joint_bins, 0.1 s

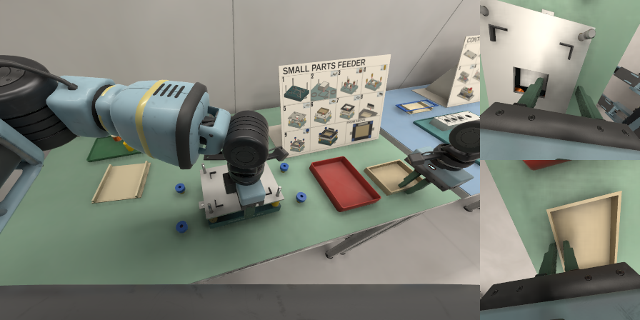R joints 105 78 -89 93 88 -82 -90, 455 -516 896, 0 1 -100, 97 26 0, 14. L joints 124 12 -101 110 95 -79 22, 383 -12 950, 2 0 -100, -97 -26 -2, 63. Torso joints 430. Base. Head 0 49. Camera 180 0 1337, 66 0 -75, 0 -100 0

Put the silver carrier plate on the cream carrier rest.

128 128 128 128 128 128 128 33 128 128 128 128 128 128 128 54 128 128 128 128 128 128
